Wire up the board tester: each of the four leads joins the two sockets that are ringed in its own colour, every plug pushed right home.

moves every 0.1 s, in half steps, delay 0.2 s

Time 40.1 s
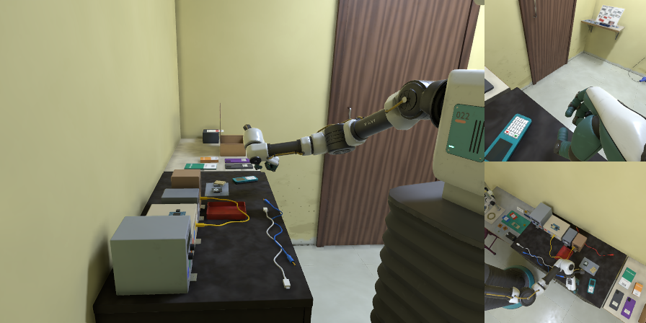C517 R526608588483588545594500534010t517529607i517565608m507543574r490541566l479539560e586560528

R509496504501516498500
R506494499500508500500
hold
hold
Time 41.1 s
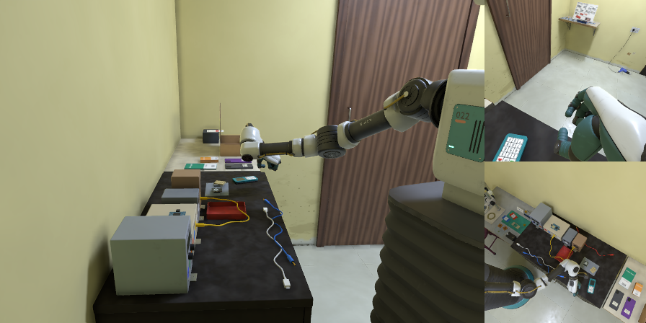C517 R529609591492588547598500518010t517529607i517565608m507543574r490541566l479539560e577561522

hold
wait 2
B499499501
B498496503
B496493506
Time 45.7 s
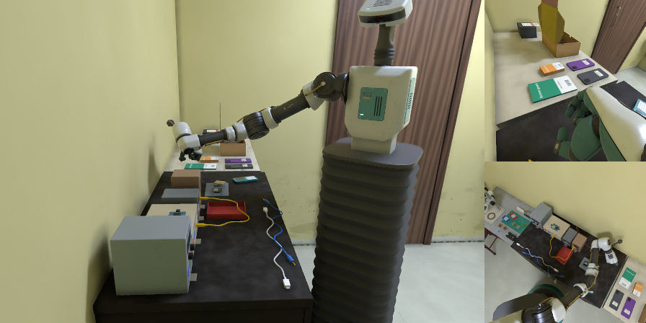C517 R437609618465588533568500573010t517529607i517565608m507543574r490541566l479539560e516561592

hold
hold
hold
hold
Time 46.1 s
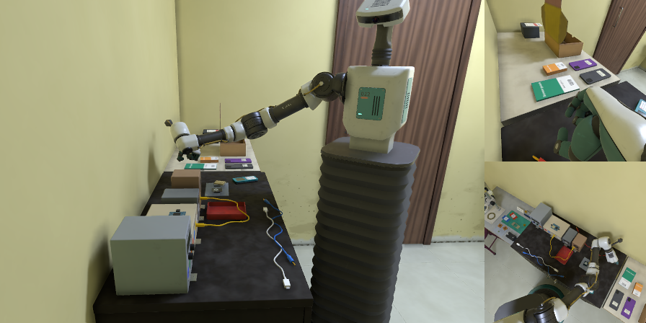C517 R434608618464588532567500575010t517529607i517565608m507543574r490541566l479539560e515561593

hold
R501498498500492500500t500498500i500502500
R499500494500484500500t499493501i499507500
R497504490500472500500
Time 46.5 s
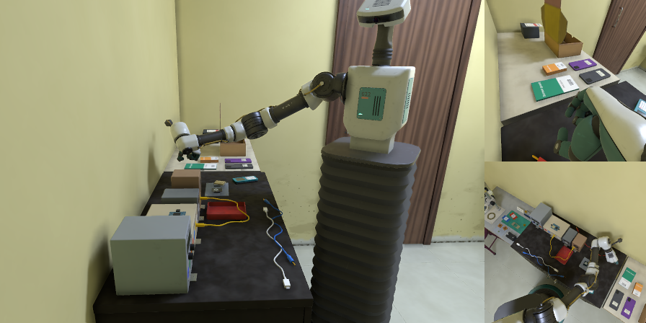C517 R434608617464588532567500575010t517529607i517565608m507543574r490541566l479539560e514561593

R495508486499464502500t499496500
R492514484499454502500t500499499
R489518482500450500500
R489526482500450500500
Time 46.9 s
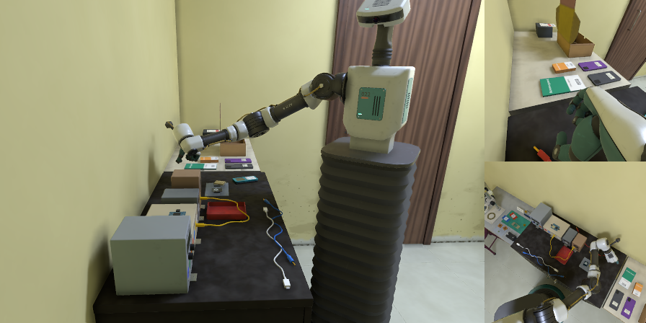C517 R433610615459588526553500585020t517523607i517571608m507543574r490541566l479539560e517561600

R486532482500454500500
R487538488500462500500
R487538491500472500500
R494532495499484502500
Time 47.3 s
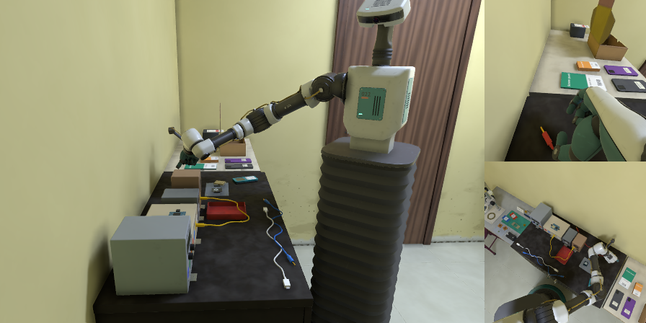C517 R430616612453588511523500597020t517523607i517572608m507543574r490541566l479539560e521559610

R495522496
R500510500
R501502498
hold
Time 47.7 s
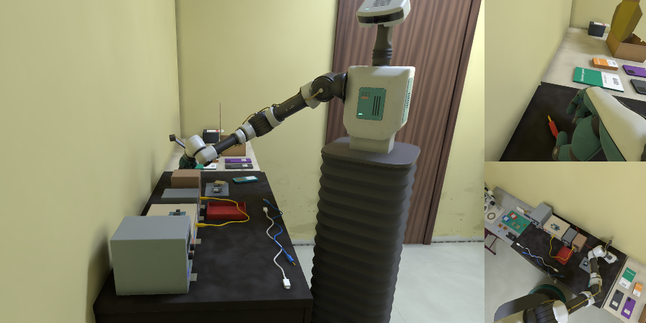C517 R427623610452588505510500600020t517523607i517572608m507543574r490541566l479539560e523563609

hold
hold
R496500499
R488508499
R483518500
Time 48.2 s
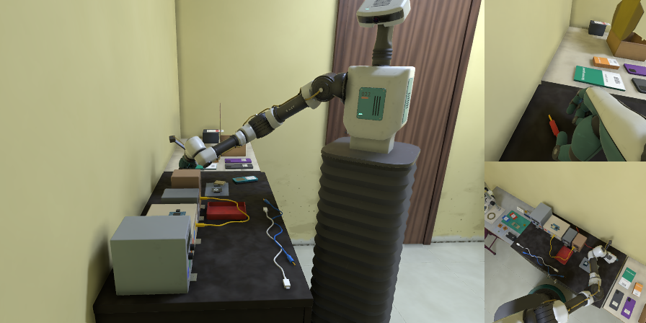C517 R427623610452587504510500600020t517523607i517572608m507543574r490541566l479539560e523564608

R481526499
R487528498
R494526495
R500518497
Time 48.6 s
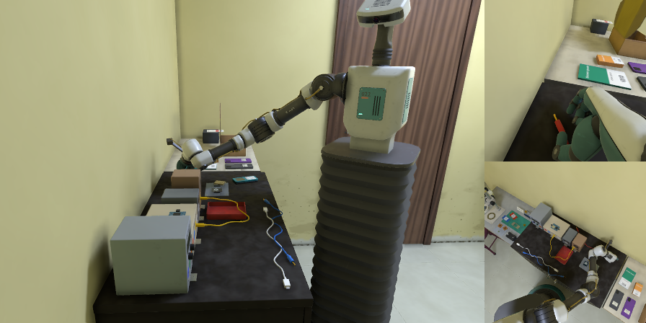C517 R424626611452588504510501600020t517523607i517572608m507543574r490541566l479539560e522568600

R503510500
R504502501
hold
hold
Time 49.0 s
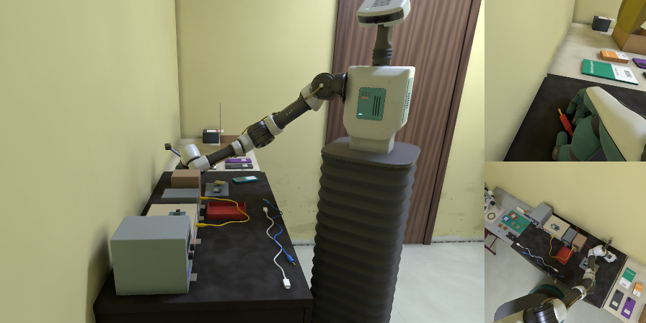C517 R422632610452587505510500600020t517523606i517572608m507543574r490541566l479539560e522571593

Rt500505500i500495500
hold
hold
Ri501495500
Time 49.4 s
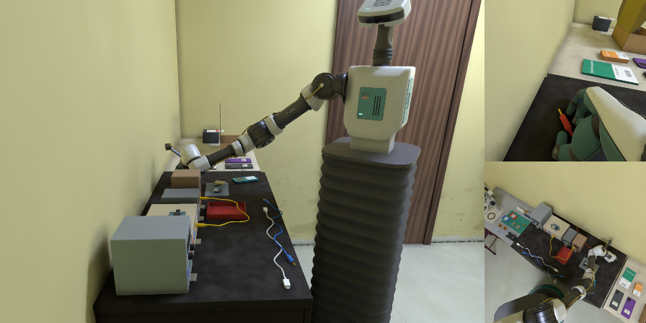C517 R422632610452587504510500600019t517523606i517570607m507543574r490541566l479539560e522571593

hold
Rt500502500i501495500
Rt500503500i500495500
Rt500504500
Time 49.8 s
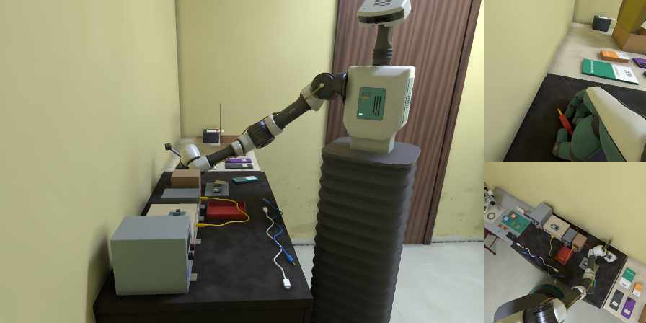C517 R422632610452587504510500600011t518527606i518563607m507543574r490541566l479539560e521571593

Rt499504500i500496500
Rt499504500i500496500
Rt499499500i500496500
Rt500501499i500499499
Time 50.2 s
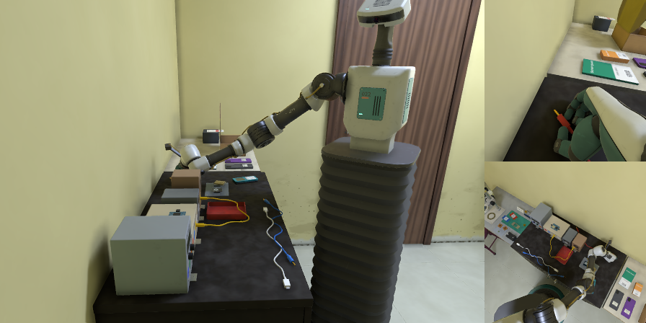C517 R422632610452587504510500600005t518531606i518559608m507543574r490541566l479539560e522571593

Rt500504498i501498498m500500497r500500498l500500498
R504498498t500507497i501496497r500500497l501500497
Rt500505498m500500497
Rt500503500i500496500m500500497r500500497l501500497
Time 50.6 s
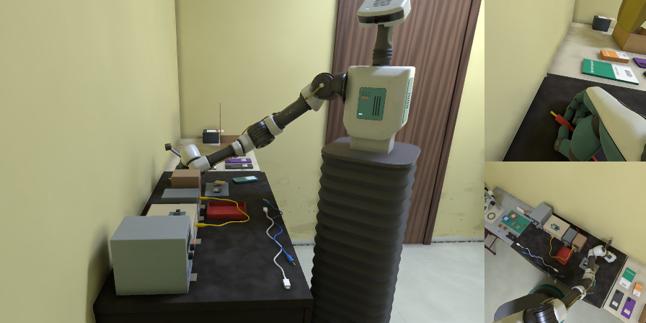C517 R422632610452587504510500600002t518533605i519557607m507543573r490541565l479539559e522571593

Rt500500501i500498500m500500497r500500497
Rm500500497l500500498
Rt500502500i500497499m500500497r500500497l500501498
R503498500t500503499m500500497
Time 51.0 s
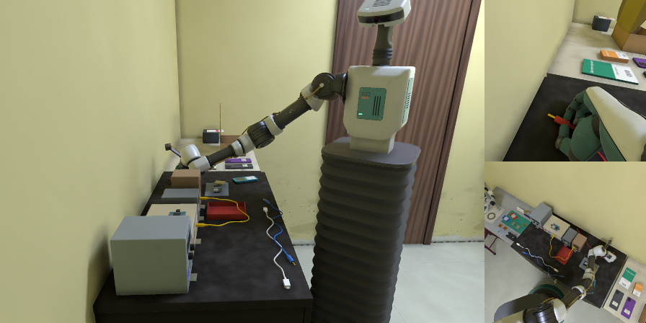C517 R422632610452587505510500600000t518535605i519556607m507544569r490540561l480539556e522571592

Ri501496498m500500497r500501497l500501498
Rt501504498
Ri501495497m500501498r499501498l500501498
Rr499501499
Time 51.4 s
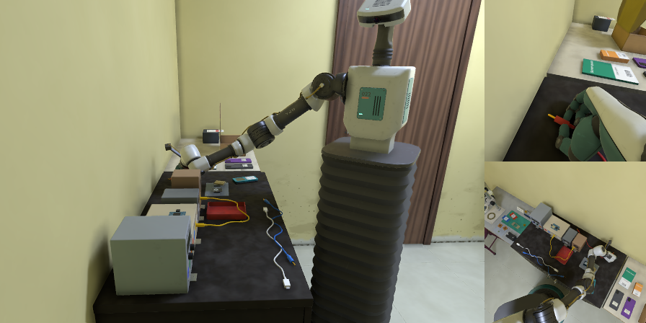C517 R422632610452587505510500600000t518535605i519556607m507544565r491541558l479540553e521571592

Rt500505498i501493497l500501499
Rm500501499r500501499
hold
hold
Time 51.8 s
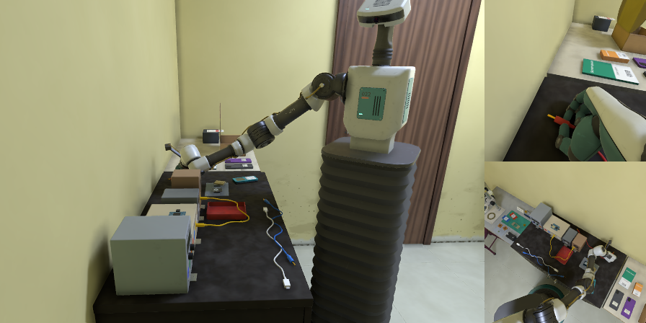C517 R422632610452587505510500600000t518535605i519556607m507545563r490542557l479541551e521571592

hold
R504488501
R504472501
R504446498502500501500t501504499i501495498l500501500
